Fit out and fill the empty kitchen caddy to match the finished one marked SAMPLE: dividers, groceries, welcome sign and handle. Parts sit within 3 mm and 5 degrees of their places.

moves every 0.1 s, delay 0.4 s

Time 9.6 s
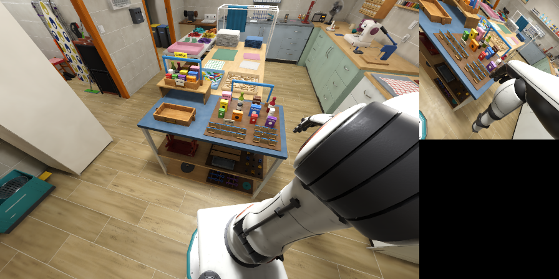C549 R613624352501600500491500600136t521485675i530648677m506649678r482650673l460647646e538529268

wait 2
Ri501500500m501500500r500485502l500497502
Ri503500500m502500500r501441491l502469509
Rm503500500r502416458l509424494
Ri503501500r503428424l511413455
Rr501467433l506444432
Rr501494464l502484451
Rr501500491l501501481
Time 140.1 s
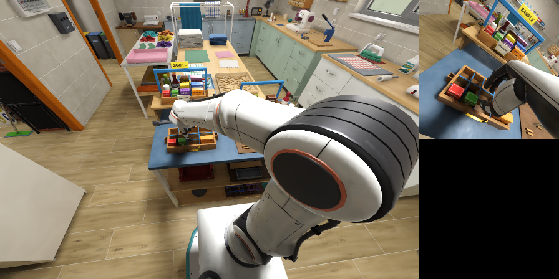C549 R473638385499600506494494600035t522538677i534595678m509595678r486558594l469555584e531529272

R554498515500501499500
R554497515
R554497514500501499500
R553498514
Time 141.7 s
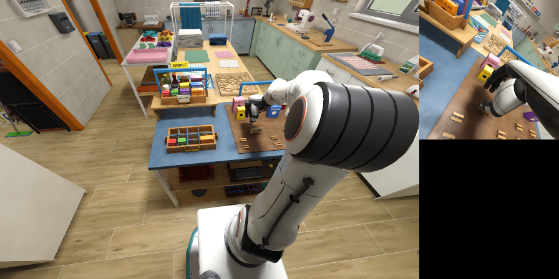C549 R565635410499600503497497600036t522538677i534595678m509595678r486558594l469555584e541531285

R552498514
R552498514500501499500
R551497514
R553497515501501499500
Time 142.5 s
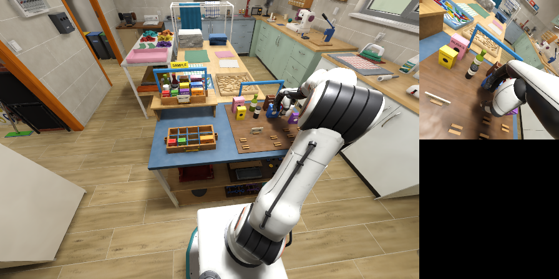C549 R611634422499600501499499600036t522538677i534595678m509595678r486558594l469555584e561543305

R543506511
R531509509
R518511505
R507507502
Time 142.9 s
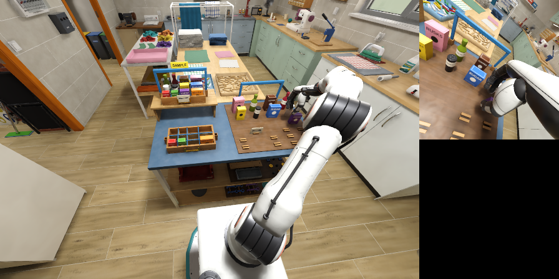C549 R634634428499600501499499600036t522538677i534595678m509595678r486558594l469555584e575556315

hold
hold
hold
hold
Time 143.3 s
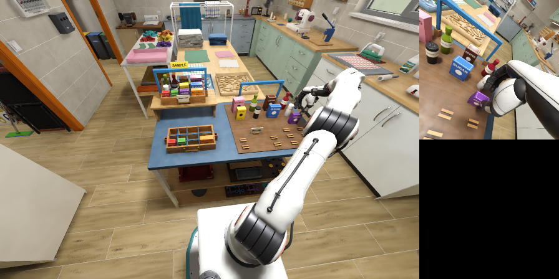C549 R649638432499600501500499600036t522538677i534595678m509595678r486558594l469555584e584570321

R498498499500500500500
R497498499
hold
hold
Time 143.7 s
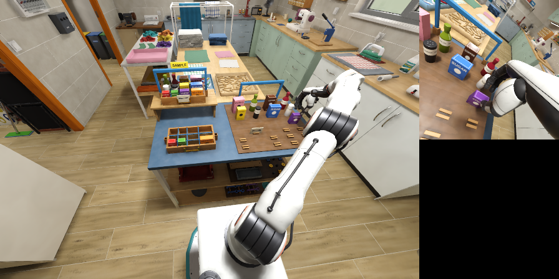C549 R649639432500600502500498600036t522538677i534595678m509595678r486558594l469555584e585570321

hold
R499503498
R499509498
R499514498500499500500
R499515498
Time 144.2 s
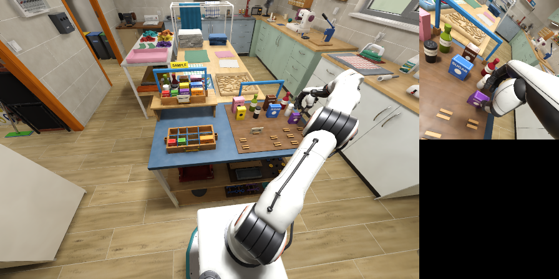C549 R649639432500600502500498600036t522538677i534595678m509595678r486558594l469555584e584570321

R499513498500499500500
R499509499
R499505499
hold
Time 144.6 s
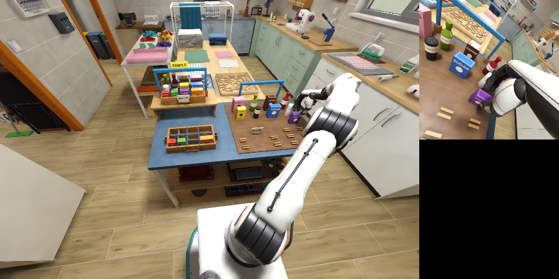C549 R649644432500600502499498600036t522538677i534595678m509595678r486558594l469555584e585570321

hold
hold
Rt500504500i500497500m500497500
Rt500506500i500495500m500495500
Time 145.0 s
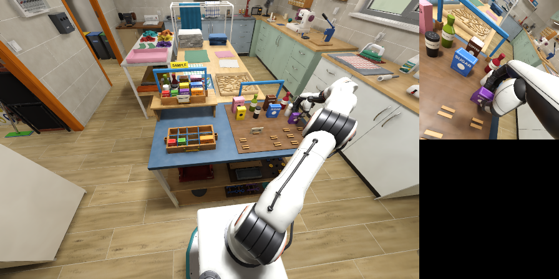C549 R649648432500600501499499600036t522538677i534595678m509595678r486558594l469555584e585571322

Rt500506500i500495500m500495500
Rt500505500i500494500m500495500
Rt499500500i500494500m500495500
Rt500505499i499498499m500498499
Rt501513496i499496498m500496497r500500497l501501497
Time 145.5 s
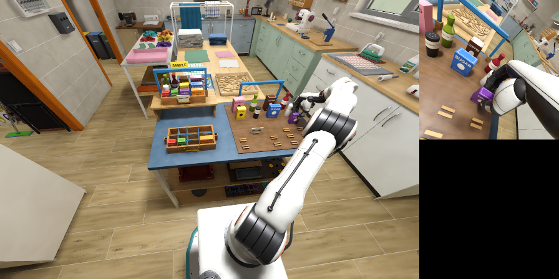C549 R649648432500600502499498600030t522541677i534592678m509592678r486558594l469555584e585571322

Rt502522493i498494497m500494496r500500496l501501496
R498497498i499491497m500492496r500500496
R493491497i499490497m499490497r500500496l501501496
R484484495i499489497r500500496
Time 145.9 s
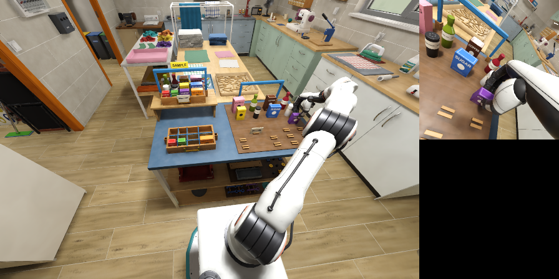C549 R649648432500600502499498600025t521542677i534588679m509588678r486558594l469555584e585571322

R470482490r500500496l501501497
R459483486500499500500r500501496l500501497
R451484484
R448485483r499501496l500501497
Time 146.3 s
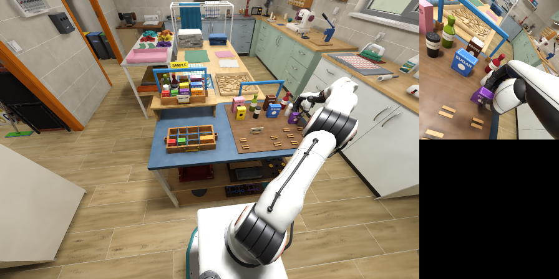C549 R648647431500600502499498600022t522546676i534589678m509589677r486557589l470556580e584570321

R447487483
R448488483r499501497l500501497
R448489482499499501500
R447488482r500502498
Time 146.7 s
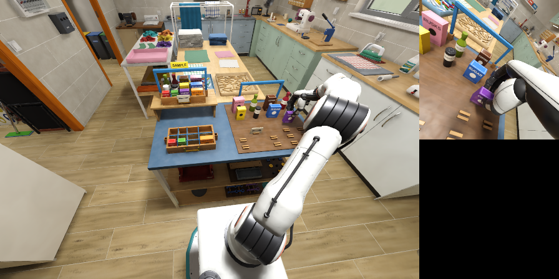C549 R632640427500600502498498600022t522545676i534589678m509589678r486558584l470558576e573554314

R447488483499498501500
R448488483
R448489483
R448489483
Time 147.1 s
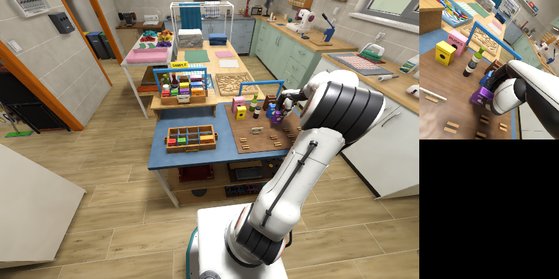C549 R609635420500600503498497600022t522545676i534589678m509589678r486559581l469559573e560541303

R448488483499499501500
R448488483
R448488483
R448489483499499500500
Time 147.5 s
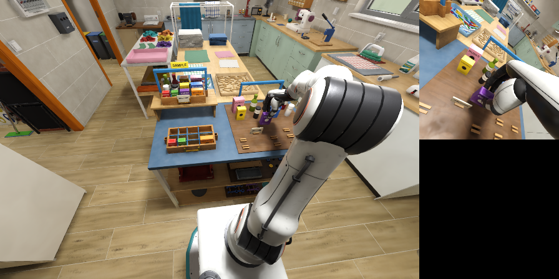C549 R586631413500600503497497600022t522545676i534589678m509589678r486560580l469559572e548534292

R448489483
R448489483500498501500
R449489483
R449489483499499501500
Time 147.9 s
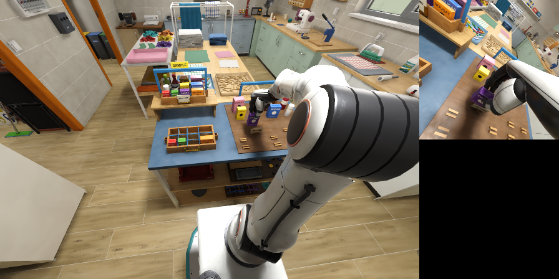C549 R564626407500600503496497600022t522545676i534589678m509589678r486560580l469559572e539530279

R448489484
R448488484499499501500
R448489483
R448488483
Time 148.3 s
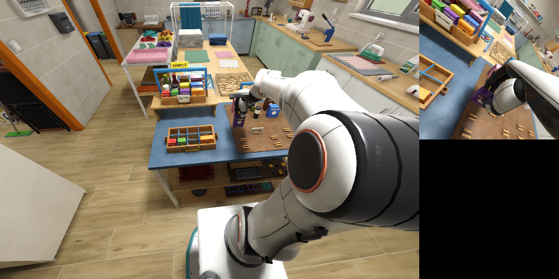C549 R541622400501600503494497600022t522545676i534589678m509589678r486560580l469559572e535529267

R449489483499499501500
R449490484
R447493484
R450498484500499501500
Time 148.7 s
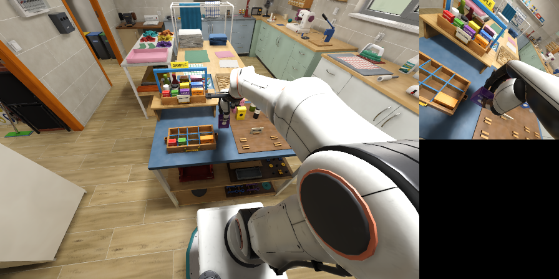C549 R518617393501600503494497600022t522545676i534589678m509589678r486560580l469559572e535529259

R457509486
R464521488
R476534492499499501500
R487539495
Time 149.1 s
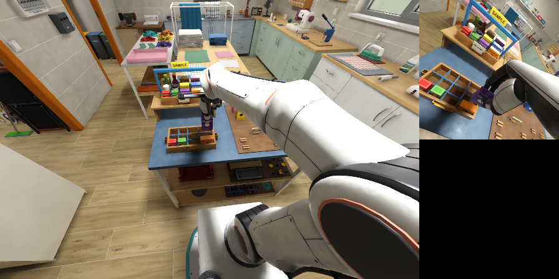C549 R495613386500600502493498600022t522545676i534589678m509589678r486560580l469559572e538530257

R495535497
R499525499
R501513500
hold
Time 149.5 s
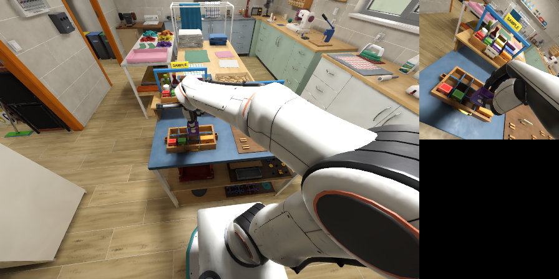C549 R480622382501600503492498600022t522545676i534589678m509589678r486560580l469559572e537529262

hold
hold
hold
hold
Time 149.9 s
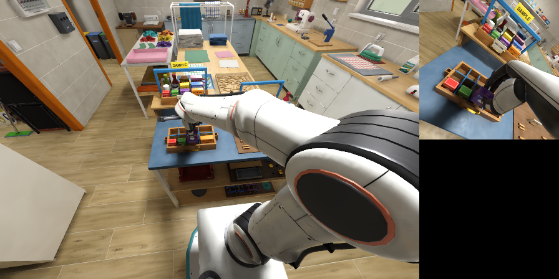C549 R478633381500600502492498600022t522545676i534589678m509589678r486560580l469559572e535529266

R503500500
hold
hold
R501499500
hold
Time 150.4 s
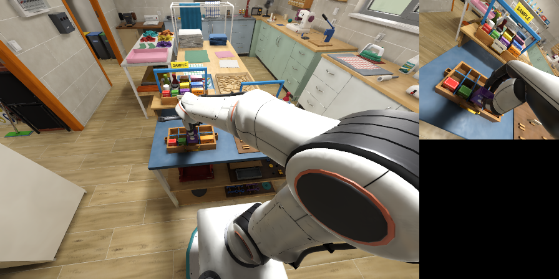C549 R478633381500600502492498600022t522545676i534589678m509589678r486560580l469559572e535529266

R501500500
R501504501500499500500
R501510502
R500514501500499501500
R500516500
R501516499
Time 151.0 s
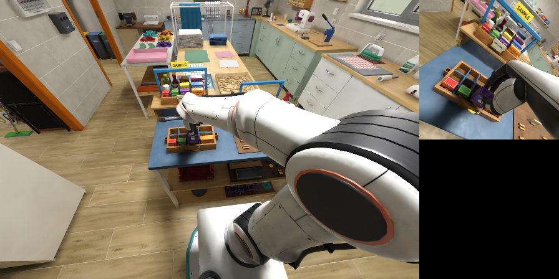C549 R478634382500600502492498600022t522545676i534589678m509589678r486560580l469559572e535529266

R501517499
R501515500
R501514500
R501509500
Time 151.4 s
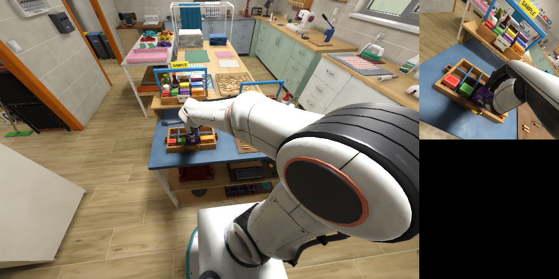C549 R478641382499600502490498600022t522545676i534589678m509589678r486560580l469559572e533529269

R501504499
R501501499
hold
hold
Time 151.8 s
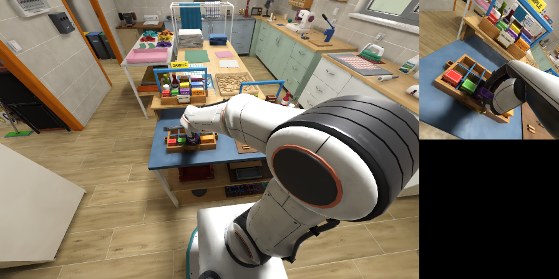C549 R478647382499600502490498600022t522545676i534589678m509589678r486560580l469559572e531529272

hold
Rt501514496i498492498m500492497r500501499
Rt500505499i499497499m500497499
Rt500499500i500501500m500501500r500499500
Rt500499500r500499500
Rt500499500i501502500m500502500
Rt500499500i500502500m500502500
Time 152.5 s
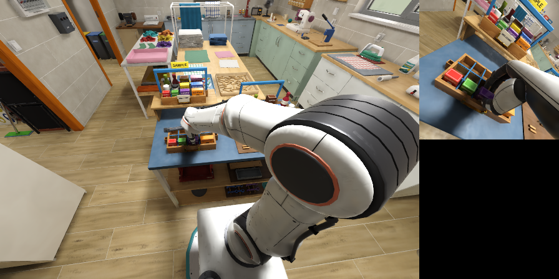C549 R478648382499600502490498600022t522545676i534589678m509589678r486560580l469559572e531529273

Rt500499500i500503500m500502500
Rt500499500i500501500
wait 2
R501498500
R501492500t500499500m500501500r500499505l500500503
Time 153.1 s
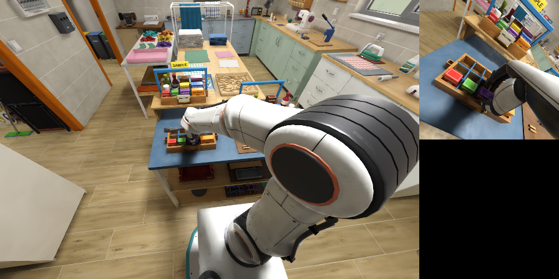C549 R478648382499600502490498600029t522542676i534592678m509592678r486560580l469559572e531529273

R501484499i500501500r500498506l500499504
R500475499l500499504
R500470500r500499506l500500504
R501473500t500499500r500499506l501498506
R501478500r500500506l500499504
R501487499r500500503
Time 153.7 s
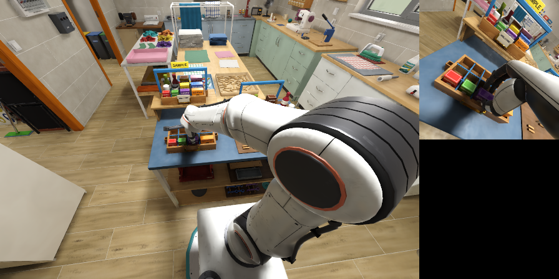C549 R478645382499600502490498600030t521541676i534592678m509593678r486559584l469559575e532529271

Rr500500503l500500502
hold
R500500500
Rl501499501
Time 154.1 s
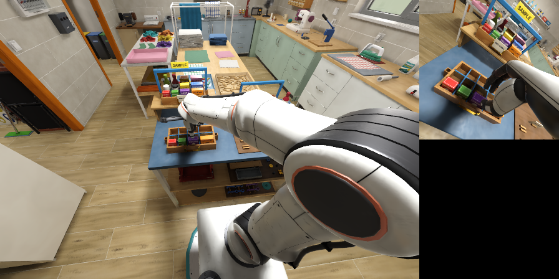C549 R478634382499600502490498600031t521540676i534593678m509593678r486557591l469557581e535529266

Rl501499501
Rl501499501 B501497500
B506488500
Rl500500501 B513474500
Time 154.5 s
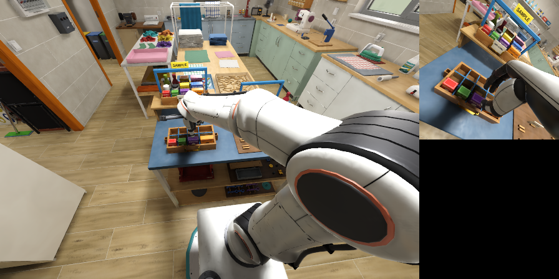C549 R478633382499600502490498600032t521540676i534593678m509593678r486557594l469556583e535529266

B519461501
B522453501
B524449501
B523451500
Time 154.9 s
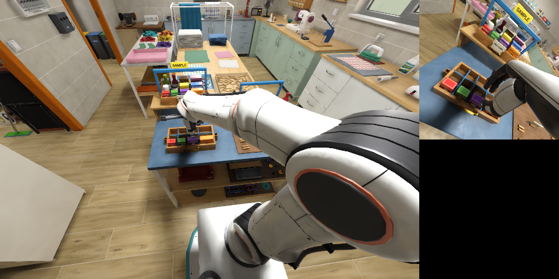C549 R478633382499600502490498600032t521540676i534593678m509593678r486557594l470555584e536529267

B520458500
B516468501
B509482501
hold
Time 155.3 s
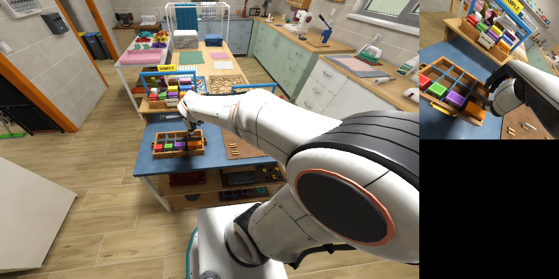C549 R478633382499600502490498600032t521540676i534593678m509593678r486557594l470555585e535529266

hold
hold
hold
hold
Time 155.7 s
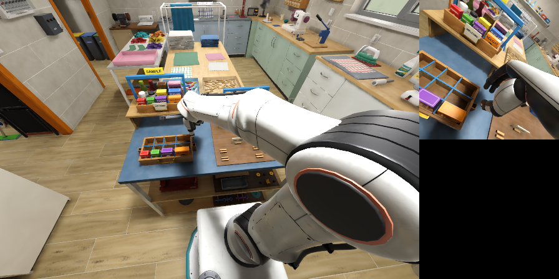C549 R478633382498600502490498600032t521540676i534593678m509593678r486557594l470556585e534529265

R509499507500499500500t500495500i499505500m500505500
R517498514500497500500t500489500i499511500m500511500
R520498516500493500500t500484500i500515500m500516500
R518498514500489500500i500512500
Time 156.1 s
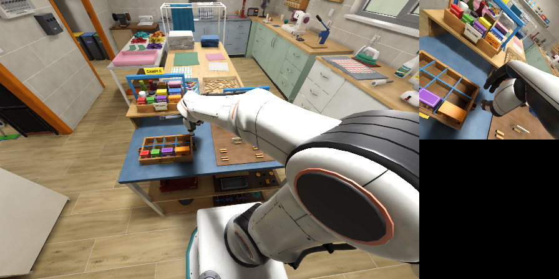C549 R478633382499600502490498600032t521540676i534593678m509593678r486557594l470556585e535529266

R517498514500487501500
R515498513500487501500
R514498512501487500500
R514498511501486500500
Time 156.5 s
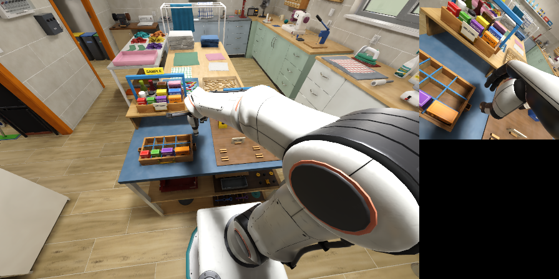C549 R483632387499600502485498599052t521530676i533603678m509603678r486557594l470556585e534529267

R514498510500485500500
R514499510500485500500
R514498512500484501500
R515498513500482501500
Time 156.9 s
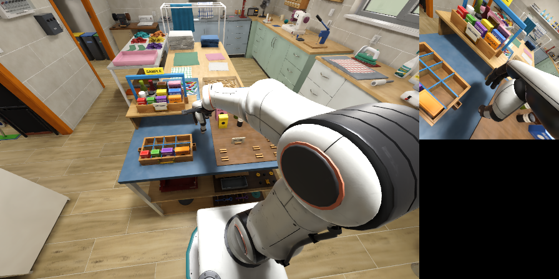C549 R490632392499600501466498594065t521523676i533610678m509610678r486557594l470556585e534529270

R515498513501481501500
R514498512501481500500
R515498512500481500500
R515499512499481500500
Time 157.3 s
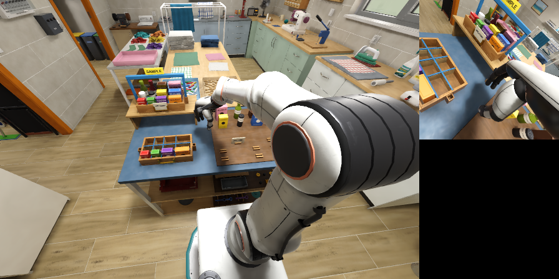C549 R496631397499600501445498583065t521523676i533610678m509610678r486557594l470556585e533530277

R515499512500481500500
R515499512500482500500
R515499512499481500500
R515500512499481500500
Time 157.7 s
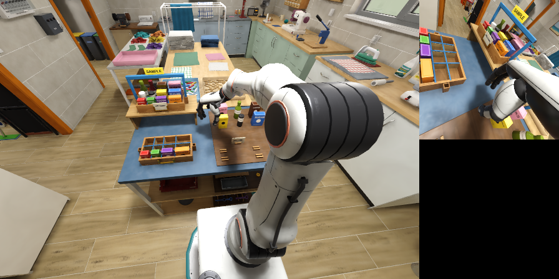C549 R502631403498600502423498564065t521523676i533610678m509610678r486557594l470556585e534532288

R516500513500482500500
R517500514500482500500
R518501515499482500500
R519502517499482500500
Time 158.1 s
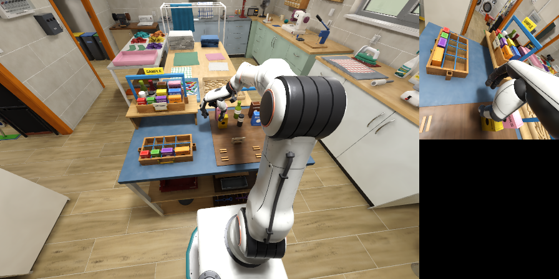C549 R508630408498600501408498539065t521523676i533610678m509610678r486557594l470556585e537536301

R521504519499483499500
R522506521499485499500
R517510519499492499500
R512512514
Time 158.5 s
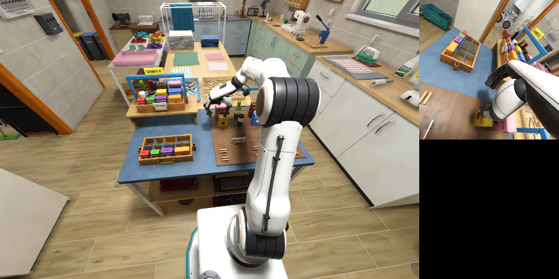C549 R515630414497600501401497512065t521523676i533610678m509610678r486557594l470556585e540544315

R506508507500500499500
hold
hold
hold
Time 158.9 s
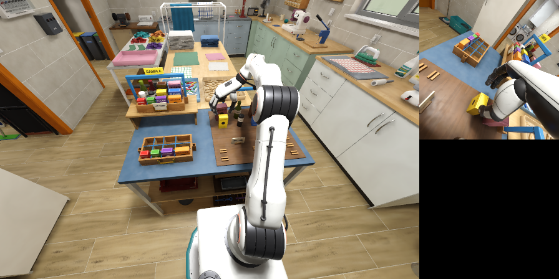C549 R523633423497600500400497491065t521523676i533610678m509610678r486557594l470556585e543557329

hold
hold
R499499498
hold
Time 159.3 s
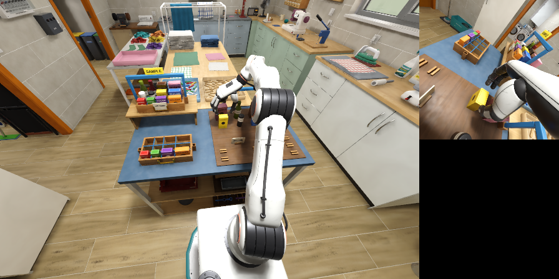C549 R525635425498600500400498491065t521523676i533610678m509610678r486557594l470556585e544559332

hold
hold
R500505500
R499511500
R499516500
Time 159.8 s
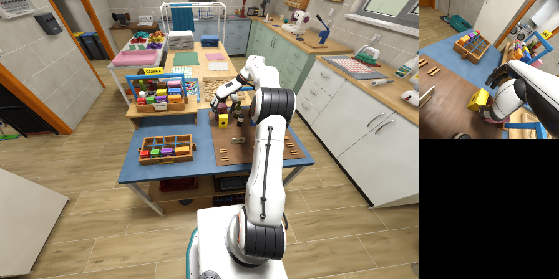C549 R525635425498600500400498491065t521523676i533610678m509610678r486557594l470556585e544559332

R500516499
R500514499
R500510499501499500500
hold
hold
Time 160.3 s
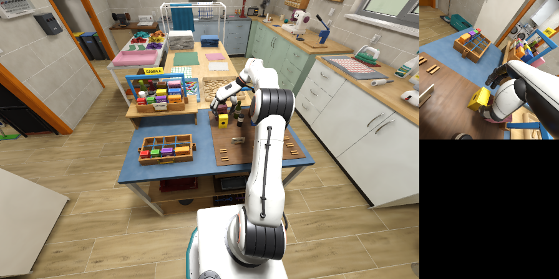C549 R524640425498600499400498491065t521523676i533610678m509610678r486557594l470555585e544560333

hold
hold
Rt500505500i500497500m500497500
Rt500507500i500495500m500495500
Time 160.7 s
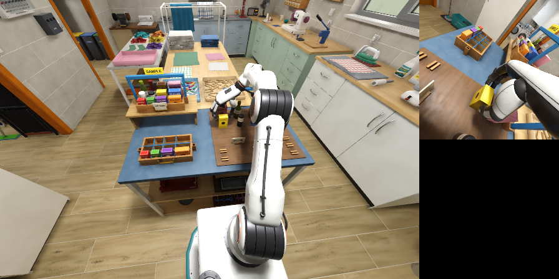C549 R524645425498600500401498490065t521523676i533610678m509610678r486557594l470555585e544561333

Rm500495500
Rt500504500i500495500m500495500
Rt500499500i501500500m500499500
Rt500507499i500497500m500497499r499500498l501500499
Rt501515497i499494499m500494498r500500496l501501496
